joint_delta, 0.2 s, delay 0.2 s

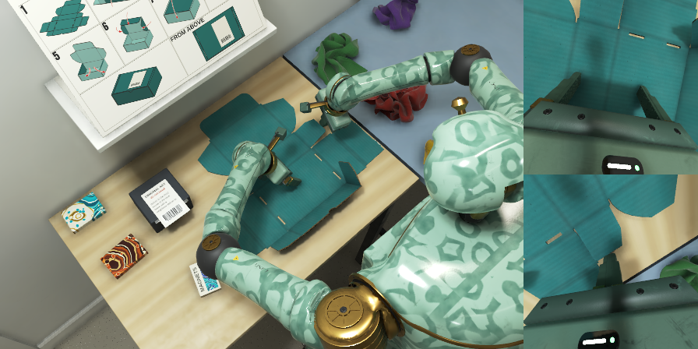R joints 76 35 -93 90 82 -81 10, 540 -178 41, 25 -1 -97, 94 -26 24, 0. L joints 71 19 -90 73 104 -59 -27, 510 -3 18, 0 -50 -87, -100 -1 0, 101. Torso joints 324. Base. Camera 26 423 1253, 37 -27 -89, -63 -78 -3

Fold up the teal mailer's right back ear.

R518427554357741457302501 L489487499479501502480501 T499 B500500501
